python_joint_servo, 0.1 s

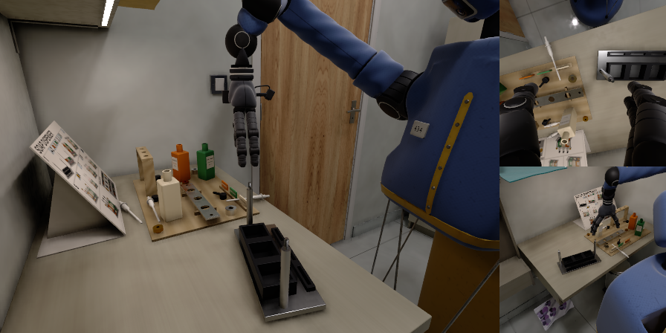R joints 133 29 -117 117 -69 31 85, 648 -98 220, 0 0 -100, 0 100 0, 152, tips 0 -92 177, 15 90 178, -15 90 178. Torso joints 559. Base. Camera 752 593 401, -17 -93 -31, -98 18 0
arm.servo_j([2.320, 0.505, -2.038, 2.049, -1.210, 0.538, 1.487])
arm.gripper.move(0.152)
arm.move_thumb(0.000, -0.092, 0.177)
arm.move_index(0.015, 0.090, 0.178)
arm.move_middle(-0.015, 0.090, 0.178)
torso.move(0.559)
base.move(0.000, 0.000, 0.000)

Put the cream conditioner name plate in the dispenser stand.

arm.servo_j([2.319, 0.507, -2.041, 2.051, -1.207, 0.535, 1.452])
arm.gripper.move(0.148)
arm.move_thumb(0.000, -0.083, 0.177)
arm.move_index(0.015, 0.081, 0.178)
arm.move_middle(-0.015, 0.081, 0.178)
